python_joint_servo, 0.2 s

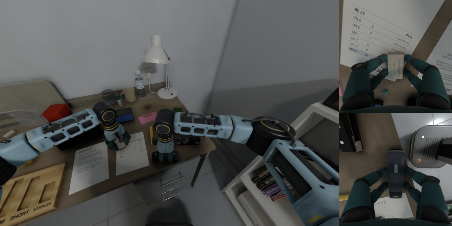R joints 79 15 -89 98 78 -90 -98, 406 16 42, 1 -1 -100, -100 -1 -1, 29, tips 19 -21 131, 19 24 131, -19 24 132, -19 -23 131. L joints 68 56 -77 101 77 -87 -4, 477 257 21, 0 0 -100, -66 75 0, 32, tips 19 24 131, 19 -23 131, -19 -23 131, -19 25 131. Torso joints 586. Base. Head 0 42. Camera 137 1 543, 74 0 -67, 0 -100 0
right.servo_j([1.372, 0.268, -1.553, 1.716, 1.368, -1.568, -1.706])
right.gripper.move(0.029)
right.move_thumb(0.019, -0.021, 0.131)
right.move_index(0.019, 0.024, 0.131)
right.move_middle(-0.019, 0.024, 0.132)
right.move_ring(-0.019, -0.023, 0.131)
left.servo_j([1.191, 0.972, -1.345, 1.759, 1.342, -1.523, -0.075])
left.gripper.move(0.032)
left.move_thumb(0.019, 0.024, 0.131)
left.move_index(0.019, -0.023, 0.131)
left.move_middle(-0.019, -0.023, 0.131)
left.move_ring(-0.019, 0.025, 0.131)
torso.move(0.586)
base.move(0.000, 0.000, 0.000)
head.move(0.001, 0.732)

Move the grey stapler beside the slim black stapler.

right.gripper.move(0.043)
right.move_thumb(0.019, -0.030, 0.131)
right.move_index(0.019, 0.032, 0.131)
right.move_middle(-0.019, 0.032, 0.132)
right.move_ring(-0.019, -0.031, 0.131)
left.gripper.move(0.043)
left.move_thumb(0.019, 0.030, 0.131)
left.move_index(0.019, -0.030, 0.131)
left.move_middle(-0.019, -0.030, 0.131)
left.move_ring(-0.019, 0.031, 0.131)
head.move(0.002, 0.732)
